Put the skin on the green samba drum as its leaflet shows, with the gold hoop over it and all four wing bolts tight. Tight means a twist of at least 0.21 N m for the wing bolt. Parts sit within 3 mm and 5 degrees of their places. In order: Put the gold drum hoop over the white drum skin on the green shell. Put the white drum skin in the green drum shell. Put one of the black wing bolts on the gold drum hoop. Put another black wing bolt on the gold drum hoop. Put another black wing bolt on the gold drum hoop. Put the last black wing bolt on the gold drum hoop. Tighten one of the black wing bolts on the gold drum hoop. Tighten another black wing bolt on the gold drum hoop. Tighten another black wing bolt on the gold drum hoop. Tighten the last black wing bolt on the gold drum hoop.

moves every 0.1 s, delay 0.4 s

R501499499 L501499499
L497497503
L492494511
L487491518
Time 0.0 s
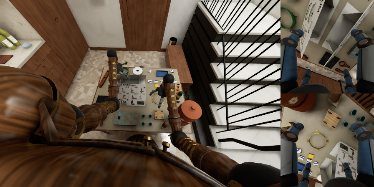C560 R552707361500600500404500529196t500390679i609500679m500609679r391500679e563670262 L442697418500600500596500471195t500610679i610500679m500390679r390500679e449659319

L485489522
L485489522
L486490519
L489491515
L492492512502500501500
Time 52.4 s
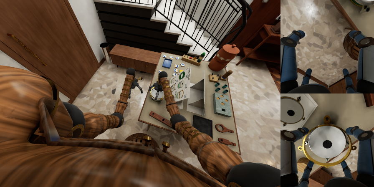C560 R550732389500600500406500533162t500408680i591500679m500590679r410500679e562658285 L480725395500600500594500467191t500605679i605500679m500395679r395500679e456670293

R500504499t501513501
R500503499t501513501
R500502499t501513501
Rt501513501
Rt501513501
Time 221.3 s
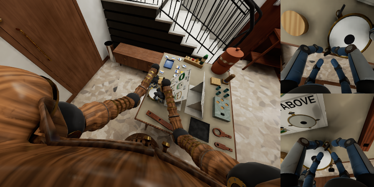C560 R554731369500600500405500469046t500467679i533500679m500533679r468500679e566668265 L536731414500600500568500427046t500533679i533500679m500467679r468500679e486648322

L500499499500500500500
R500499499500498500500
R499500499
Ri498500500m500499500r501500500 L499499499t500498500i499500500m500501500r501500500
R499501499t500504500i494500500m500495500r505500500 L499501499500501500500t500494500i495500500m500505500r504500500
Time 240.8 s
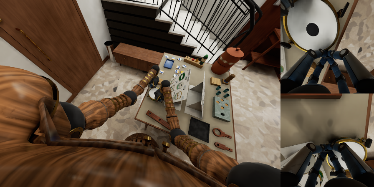C560 R554736369500600500491500600006t500487678i513498678m499512678r486502679e560669264 L536736413500600500417500444009t500515678i512501677m498486678r487498678e480648326

R500499500500546500500 L500498499500547500500
R499498499500547500500i484506491r518494489 L500498499500547500500
R499498499501547500500 L499498498500547500500
R500498499501547499500 L500497498500547500500i486495492m504515491r516506490
R500498499500547499500 L500497498500546500500
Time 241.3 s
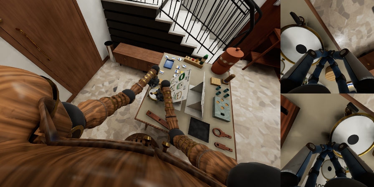C560 R554736369500600499572500569006t500487678i513498678m499512678r486502679e558669264 L536736414500600500405500530009t500515678i512501678m498486678r487499678e477647329

R500498500500547500500i484507491m503485491r518493489 L500498499500546500500
R500499500501546500500 L499499499500547500500
R500498499501544500500 L500498498500545499500
R499498499500529500500 L500498498500529499500
Lt499489494i486494492m505514492r516507490
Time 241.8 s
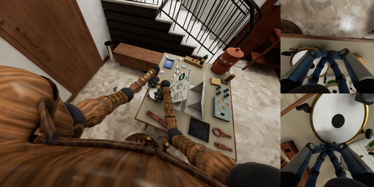C560 R554736369501600499599499485006t500487678i513498678m499512678r486502679e556669264 L536735414499600500464500593009t500515678i512501678m499486678r487499678e474646331

Ri484507491m504485491r518492489 L500498498500501500500
R500498499501500500500t500510495i487508493m504488493r515491491 Lt499491494i489493493m505512493r514508491
Rt500508495i489508493m504489494r514491492 Lt499492495i490493494m505510494r512508492
R500498499500500500500i490508494m505490495r513492493 Lt499490494i489493493m505512493r514508491
Rt500509495i489508494m505489494r514492492 Lt499491496i490493495m505510495r512507493
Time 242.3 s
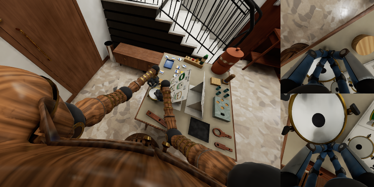C560 R554736369500600499578499438006t500487678i513498678m499513678r486502679e554668264 L536736414500600500517500599009t500515678i512501678m499486678r487499678e472645333

Rt500505498i494504497m502494497r507496496 Lt500496498i495496498m503505498r506504497
R500498499500499500500t500500501i499500500m500499500r501500500 L499498499500499500500t500500499i499500500m500501500r501500500
Rt500499500i501500500m500501500r499500500 Lt500501500i501500500m500499500r499500500
R500499499501498500500t500499499i502500499m500501499r499500499 L500498499500498500500t500501499i502500499m500499499r499501499
Rt500498499i502501499m501502499r498499499 L500498499t500502499i502499499m501498499r498501499
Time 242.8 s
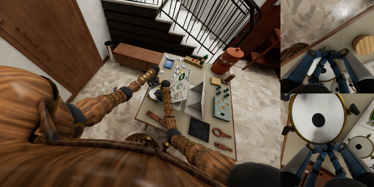C560 R554736369500600500578499438007t500487678i513499679m499513679r486502679e554669264 L536736413500600500516500599010t500515678i513501678m499486678r487499678e472645333

R500499499500498500500t500497499i503501500m501502499r498499499 L500498499500499500500t500503500i503499500m501497500r498501500
R500499499500488500500t500491500i508501501m502509500r491498500 L499498499500488500500t500510500i511498500m501491500r489501500
R500499499500470500500t500489501i511501501m502515500r489498500 L499499499500469500500t500509501i512499501m501490501r487501501
R500499499500457500500r491499500 L500499498500457500500i510499501r490501501
R500500499500453500500t500496500i506501500m501506501 L500499498500453500500m501495501
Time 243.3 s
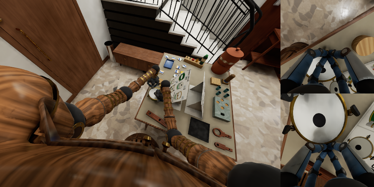C560 R554735369500600500580500440012t500484678i516499678m498516678r483502679e555669264 L536735414500600500514500599015t500518678i515502678m498484678r484499678e472645333

R500500499499453500500m500500501 L499499498501453500500r499500500
R500499499499453500500 L500500498500453500500
R500499499500453501500 L500499499500453500500
R500499499500453501500 L500498499500453500500
R500499499500453500500 L499499499500453500500
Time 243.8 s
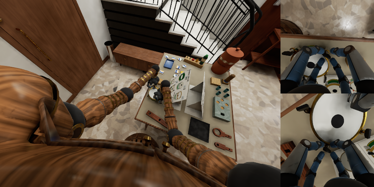C560 R554735369500600500600500503037t500473679i527500679m500529679r472500679e556669264 L536735414500600500449501586035t500528679i527500679m500473679r472500679e474646332

R499499499500453500500 L500499499500453500500
R500499499500453500500 L499499499500453500500
R500499499500453500500 L500499498500453500500
R500499499500453500500 L499499498500453500500
R500500499500453500500 L500499499500454500500
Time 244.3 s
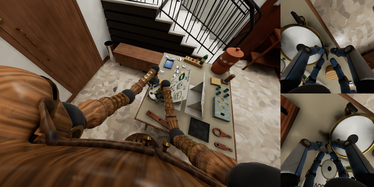C560 R554735369500600500559500581036t500473679i528500679m500528679r472500679e558669264 L536735414501600500401501512036t500528679i528500679m500472679r472500679e477647329

R500499499500453500500 L500499499500454500500
R500499499500453500500 L500499499500453500500
R499499499500453500500 L499499499500453500500
R499499499500453500500 L499499499500453500500
R500499499500454500500 L499499499500453500500
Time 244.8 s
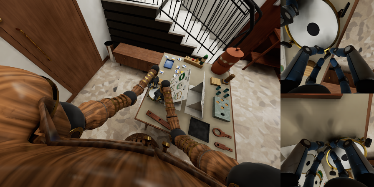C560 R554735369500600500472500596036t500473679i528500679m500528679r472500679e561669264 L536735414501600500429500430036t500528679i528500679m500472679r472500679e480648326

R500499499500454500500 L500499499500453500500
R500499499500453500500 L500498499500453500500
R500499500500453500500 L500498499500453500500
R500499500500453500500 L499499499500453500500
R500499499500453500500 L499499499500454500500
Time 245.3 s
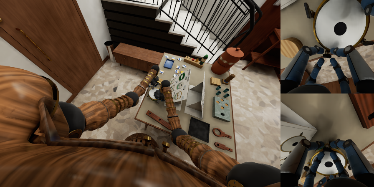C560 R554735369500600500407500538036t500473679i528500679m500528679r472500679e563669264 L536735414500600500512500401036t500528679i528500679m500472679r472500679e484648324

R499499499500453500500 L500499498500454500500
R499499499500453500500e502499503 L500499499500453500500
R500499499500458500500 L499499499500457500500
R499499499500475500500 L499499499501475501500
R500499499
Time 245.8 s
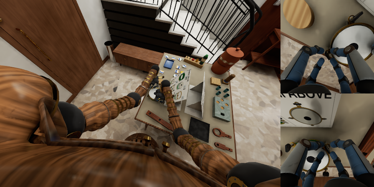C560 R554735369500600500413500450036t500473679i528500679m500528679r472500679e566668265 L536735414500600499586499448036t500528679i528500679m500472679r472500679e487647322

L499499499500500500500
hold
Rt500503500i497500500m500496500r503500500 Lt500497500i497500500m500504500r503500500
R499499499501503501500t500504500i495500500m500495500r505500500 L500498498500503500500t500495500i495500500m500505500r505500500
R499499499501505501500t500504500m500495500 L500498498500505500500t500495500i495500500m500505500
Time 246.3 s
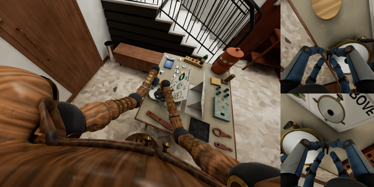C560 R554735369500600499448500415036t500473679i528500679m500528679r472500679e567668265 L536735414500600500600500495036t500528679i528500679m500472679r472500679e490647321

R500499499501506500500t500504500i495500500m500494500r505500500 L499499498500505500500t500495500i495500500m500506500r505500500
R500499499500506500500t500504500i495500500m500494500r505500500 L499499499500505500500t500495500i495500500m500506500r505500500
R499499499500504500500t500504500i495500500m500494500r505500500 L499499499500504500500t500495500i495500500m500506500r505500500
R499499499500507500500t500504501i495500500m500494500r505500500 L499499499500507500500t500495500i494500500m500506500r505500500
R500500499500524500500t500504500i495500500m500498499r506500500 L499499499500524500500t500495500i494500500m500506500r505500500
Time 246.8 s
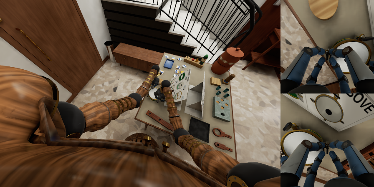C560 R554735369499600500443500418027t500477679i523500679m500523679r476500679e566668264 L536735413500600500600500490026t500523679i523500679m500477679r477500679e489647321

R500500500500540500500t500505500i494500500r506500500 L500499499500541500500t500495500i494500500m500506500r503500500
R500500500500547500500t500500499i494500500r506500500 L500500498500547499500t500499500i499500499m500507499r501499499
R499500499500549500500i499500499r506500499 L499500498500548499500t500497498i493501496m500506496r507499496
R499499499500549500500t500503498i495499497m499496498r504500498 L499500498500549500500t500493495i486502492m499512492r514499493
R500499499500549500500t500509497i489499494m498489495r509500495 L499499499500549500500t500489493i480502488m499517488r519499489
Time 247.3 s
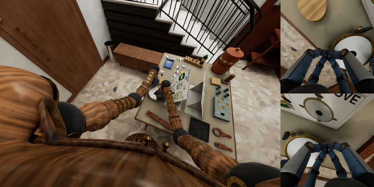C560 R554735369499600501422500438016t500483679i516500679m500518680r484500679e566669264 L536735414500600500593500462011t500515679i517499680m500485680r482501680e489647322

R500499499500549500500t500513494i483499490m497483491r514500491 L500498499500549500500t500489494i481503489m498518489r518498490
R500499499500549500500t500514493i481499488m497481489r517501489 L500498499500549500500r515496491
R499499499500549500500t500512493m497484490 L500498499500549500500
R499498499500548500500i481498489m497485491 L499498499500548499500t500490494i483505490
R500498500500548501500 L500497499500548499500m499518489r515495492
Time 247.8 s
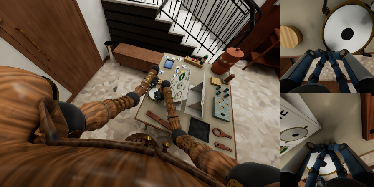C560 R554735369500600501404500526013t500485679i514501679m502517679r488499679e563669264 L536735413500600500524500403005t500513678i514498678m501488678r486503678e485648323

R500498500500549501500i482497490r516502490 L499498499500549500500
R500498499500549500500 L500498498500549500500
R499498499500549500500 L500498498500549500500
R499498500500549500500i481496489r516503490 L500498498500549500500
R500498500500548500500 L500498498500549500500i483506490m498518489r515494491
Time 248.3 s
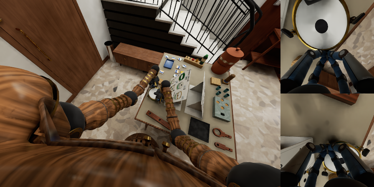C560 R554736369500600500464500593010t500486678i513501679m502515678r489499678e561669264 L536735413500600500436500423005t500512678i514498678m501488679r486502678e481648325

R500498500501548500500 L500498498500549500500
R500498500501549500500 L499498498500548500500
R499498499500549500500 L500498498500548500500i483507490r514493492
R499498500500549500500 L500498498500549500500
R499498500501549500500i482495489m496486492r517504489 L500497498500549499500
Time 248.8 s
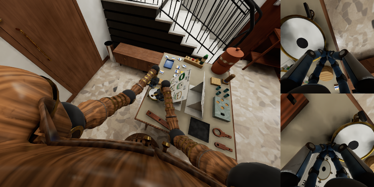C560 R554736368500600500554500584010t500486678i513501679m502515678r489499679e559669264 L536735413500600500400500507005t500513678i514498678m501488679r486502678e478647328

R500498500501549500500 L500497498500549499500i483507490r514492492
R500498500500549500500 L500498498500549500500
R499498500500548501500 L500498498500549500500
R500498499500546500500 L500498498500546500500
R500498499501530500500i482494489 L500498498500529500500i483507490r514491492
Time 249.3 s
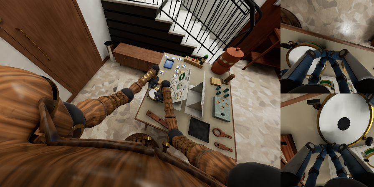C560 R554736368500600500600500505010t500486678i513501679m502515678r488499679e556669263 L536735413500600500446500584005t500513678i514499678m501488678r486503678e474646330

R500498500501511500500 L500497499500511499500
Rt501509495i484493490m495489494r514504491
Rt501510494i482493489m495487493r516504490 Lt501493496i488508493m497513492r508492495
Rt501509495i485496491m496489494r514503491 Li490504495m497511494r507496496
R499499499500499500500t500503498i494498497m499496498r506501497 L500498498500499500500t500497499i496502498m499504498r503497499
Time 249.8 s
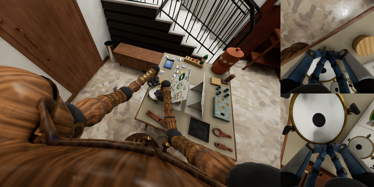C560 R554736368500600501578501437009t500486678i513501679m502515678r489499678e555669263 L536736413500600500517500599005t500513678i514499679m501488678r486502678e472645333

R499498499499499499500t500499500i501500500m500501500r499500500 L500498498501498500500t500500499i500500499m500499500r500499500
R500498499499498499500t500499500r499500500 Lt500501500i501500500r499500500
R500498499500498500500t500498500i501499500m500501500r498500500 L499498498500499500500t500501499i501500499m499499499r498500499
Rt500498499i502499499m499502499r498501499 L499498498500498501500t500502499i502500499m499498499r497499499
R500499499500496500500t500495499i506499499m499505499r494501499 L499499499500496501500t500505500i505501500m499494500r495499500
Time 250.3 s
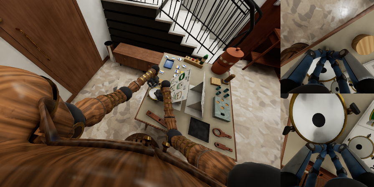C560 R554736369500600500578500437011t500485678i514502679m502515678r488499679e555669263 L536735413500600500516500599007t500514679i515499679m502487679r486502678e472645333

R500500499500480500500t500489500i514498499m498512500r487501500 L499499499500481500500t500512500i510501500m499486500r489498501
R500500499500463500500 L500499499500463499500t500511500i509501500r490498501
R500499499500455500500t500494501i508499500m499506501 L500499498500454500500t500506500
R500499499500453500500i502500501 L500499498500453500500m499497501
R500499498500453500500 L500499499500453500500t500500501
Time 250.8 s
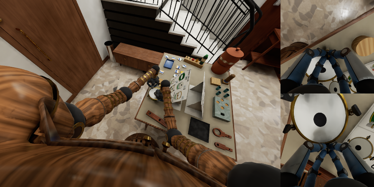C560 R554735369500600500583500444020t500480678i518502678m502520677r483499678e554669264 L536735413500600500508500600017t500519678i520499678m501483678r481502678e472645333

R500499498500453500500r499500500 L499499499500453500500
R500500499500453500500 L499499499500453500500
R500500499499453500500 L500499499500453500500
R500499499499453500500 L500499499500453500500
R500499500500453501500 L500499498500453500500
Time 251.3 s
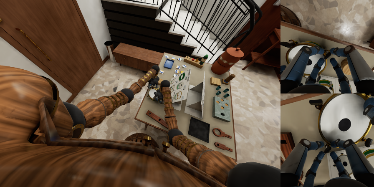C560 R554735369501600500596499527037t500472679i528500679m500528678r473500679e557669264 L536735413500600500429500570036t500528679i527500678m500472679r473500679e474647330

R500499499500453501500 L499499499500453500500
R500499499500453500500 L500499499500453500500
R499499499500453500500 L500499499500453500500
R500499499500453500500 L500499499500453500500
R500499499500453500500 L499499499500453500500
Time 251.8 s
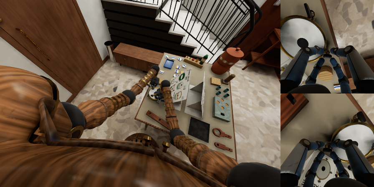C560 R554735369500600500537500593037t500472679i528500679m500528678r472500679e559669264 L536735413500600500401500487036t500528679i527500678m500472679r473500679e478648328

R499499499500453500500 L500498498500454500500
R500499499500453500500 L499498499500453500500
R500499499500453500500 L500499499500453500500
R500499499500453500500 L499499499500453500500
R500499499500453500500 L500499499500453500500
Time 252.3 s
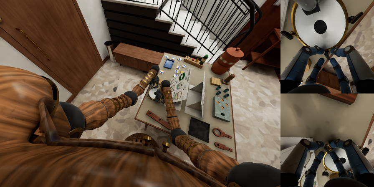C560 R554735369500600500450500586037t500472679i528500679m500528678r472500679e561669264 L536735413500600500449500414036t500528679i527500678m500472679r473500679e481648326

R499499499500453500500 L499499499500453500500
R499499500500454500500 L500498499501453500500
R500499500500453500500 L500499499501453500500
R500499499501453500500 L500499498500454500500
R500499499501453500500 L499499499500453500500
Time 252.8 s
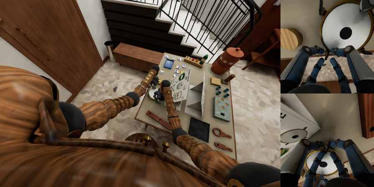C560 R554735369500600500401500513037t500472679i528500679m500528678r472500679e564668264 L536735413500600500537499407036t500528679i527500678m500472679r473500679e485648324

R499499499500453500500 L499499499500453500500
R500499499500464500500 L499499499500464500500
R500500499500483500500 L500499498500483500500
hold
R499499499
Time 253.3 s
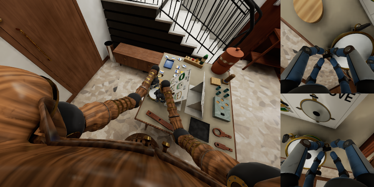C560 R554735369500600500429500430037t500472679i528500679m500528678r472500679e566668265 L536735414500600500596500472036t500528679i527500678m500472679r473500679e488648322

hold
hold
R500499499500503500500t500503500i497500500m500498500r502500500 L499499499500502501500t500497500i498500501m500503500r502500500
R500499499500505500500t500505500i495500500m500496500r504500500 L499498500501504501500t500494500i496500501m500506500r505500500
R499499499500505500500t500505500i494500500r504500500 L499498500501505500500i495500500
R499499499500505500500t500505500i494500499m500496500r505500500 L499499499500504500500t500494500i494500500m500506500r505500500
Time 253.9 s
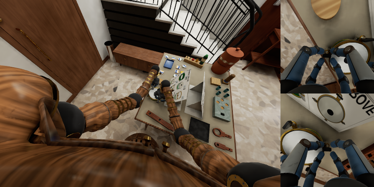C560 R554735369500600500448500415037t500472679i528500679m500528678r472500679e567668265 L536735413500600500600500496036t500528679i527500678m500472679r473500679e490647321

R500499500500504500500t500505500i494500499m500496500r505500500 L499499499500503500500t500494500i494500500m500506500r505500500
Rt500505500i495500500m500496500r505500500 Lt500494500i494500500m500506500r505500500
R500498499501502500500t500505500i495500500m500496500r505500500 L499499499500501500500t500494500i494500500m500506500r505500500
R500499499501505500500t500505500i500499500m500496500r505500500 L499499499500505500500t500500499i494500499m500507499r505500500
R499500499500521500500t500505500m500495500r505500500 L499500498500520500500i494500499m500502499r506500500
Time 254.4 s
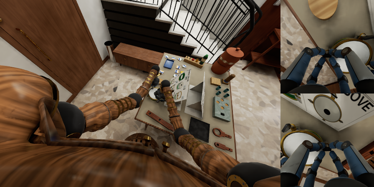C560 R554735369500600500441500420026t500479679i521500679m500523679r477500679e567668265 L536735414499600500599501489022t500520679i522500679m500479679r478500679e489647321

R499500499500538500500m500495500r501500500 L499500498500536500500i498500500r506500500
R499500499500546500500t500500499m500495500 L499500498500543500500i499500499r506500499
R500500499500547500500t500499499m500495500 L500500498499544500500t500492496i488500493m501513493r510500493
R500500499500547500500m500495500 L500500499499544500500t500483490i475500483m501526484r522500484
R500500499500547500500m500494500 L500499499500544500500t500476485i464499474m501536475r533501475
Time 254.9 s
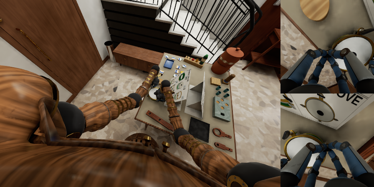C560 R554735369500600500423500436013t500486680i520499679m500517679r483501680e567668265 L536735414499600501594501467015t500518679i515500680m499484680r485500680e489647321

R499500499500547500500t500508496i488502494m500489493r513499493 L499498499500544500500m502534475r533502475
R500500499500547500500t500517490i475502485m500477483r525499484 L499497499500544500500i469496477m503533476
R500500499500547500500t500524484i465502476m500467473r535499475 L500497499500543500500r533502475
R499498499500547500500i470504479r531497477 L500498499500544500500
R499498499500547500500i474506481r530496478 L499498499500544500500r533503475
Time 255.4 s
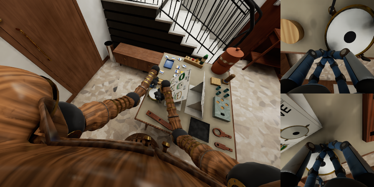C560 R554735369500600500402500521008t500485679i520498679m500512680r483501679e564669264 L536736413499600501538501407007t500514677i511502677m498488678r488499678e485648323

R500498499500547500500i475506482r529495479 L499498499500544500500
R500498499500547500500i475507482 L500498499499544500500
R499498499500547500500 L500497499499544500500i469494477m504532476
R500499500500547500500 L500497499500544500500
R500499499500547500500 L499498499500543500500
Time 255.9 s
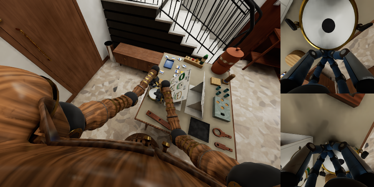C560 R554736369500600500456500590003t500488677i513496676m500511678r488503677e562669264 L536736413500600501456501410007t500514677i511502677m498488678r488499678e482648324

R500498499501547500500i475509482r529494479 L499498499500543500500
R500498499501543500500 L500498498500545500500
R500498499500534500500 L500498498500547500500i469493477r533504474
R500498500500527500500i475510482m499467473r529493479 L499498498500548501500
R500498500500524500500 L499498499500548501500
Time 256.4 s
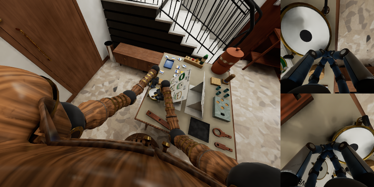C560 R554736369500600500544500590003t500488677i513496676m500511678r488503677e560669264 L536736414500600500404500474007t500514677i511502677m498488678r488499678e479647327

R500498500500524500500i475512482m498467474r529491479 L499498498500548500500
R500498499501525500500 L500498498500548500500
R500498499501525500500 L500498498500544500500i470492477m506532476r534505474
R500498500500525500500t500521485i475515482m497467474r529489479 L500498498500535500500
R500498500500521500500 L499498498500527500500
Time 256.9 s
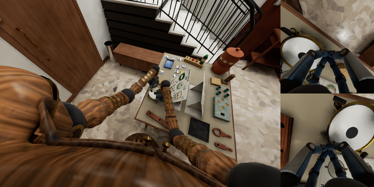C560 R554736369500600500587500550003t500488677i513495676m501510677r488504676e558669264 L536736414499600500420499560007t500514677i511502677m497488678r488499678e476647330

R501498500501511500500i475517482m496467474r528487479 L499499498500525500500i471492479m508532477
R501498500 L499499497500525500500
Rt500520486i474519482m495467473r529485479 L499498497500525500500t499479486i472492479m510532476
L499498497500525500500i470499477m506533476r534499475
Ri475520481r529484478 L499499497500525501500
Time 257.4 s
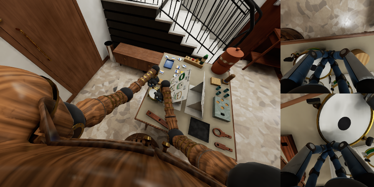C560 R554736368500600500599500511002t500489677i513494676m502510677r488506676e557669264 L536736414500600501477499597007t500514677i509501677m495488678r487500678e473646332

Ri475521481 L499499497500521501500
Rm495467474r529483478 L500499497500511500500
Ri475522481r529482478
L499499496
Ri475523481m494467474r529481478
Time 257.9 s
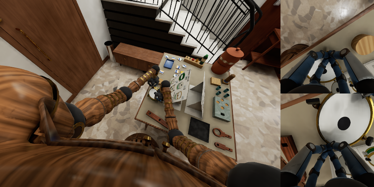C560 R554736368500600500599500511002t500489676i513494676m502510677r488506676e557669263 L536735414500600501522499598007t500515677i506501676m490488677r485502679e472645333

Rt500512493i484510490m497481487r518494489 Lt500481487i477499481m508530478r532498477
R501497501t500501499i498501499m500498499r502499499 Lt500495494i496499492m508512489r514498488
Rt500499500i501500500m500501500r499500500 L499498496t500513500i521499502m507487499r488498498
R500497501500501500500t500499500i501500500m500501500r499499500 L500497497t500516501i530499505m508477502r478498501
R500497500t500499499i502501500m500501499r499499499 Lt500521503i531500506m509472504r476497502
R500497499t500499499i502501499m499501499r498499499 L500497499t500514502i517500503m506481503r485499502
Rt500492500i509504500m499510500r491496500 Lt500506501i506500501m503493501r495500501
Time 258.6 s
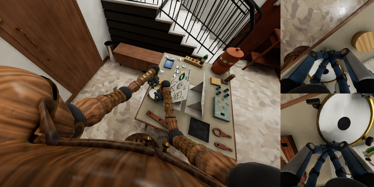C560 R554736368500600500599500511004t500488677i514494676m502511678r487507677e557669263 L536735414500600501527499596008t500516677i506501674m489488677r485502678e471645333

R500498499t500486501i518505501m499517501r483495501
R500493498t500481502i527506502m499521501r475494501 L499493498t500498500m500501500r501500500
R500484498t500485501i522506502m499516501r482495501 L500483499m500501500
R500474495i507503502r492498502 L496474500
R501465488i497501501r500500501 L488466504
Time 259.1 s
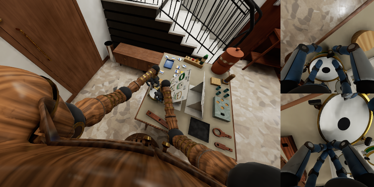C560 R554735369500600500600500510013t500483677i519493676m501515678r482506677e557669264 L536735414500600501528499596058t500539679i538500679m500461679r462500679e471645333

R502466477 L478467508
R504476465i496499500r502500500 L468476513
R504486460 L464485514
R504491463 L467489514e490497506
R504493469 L472492511
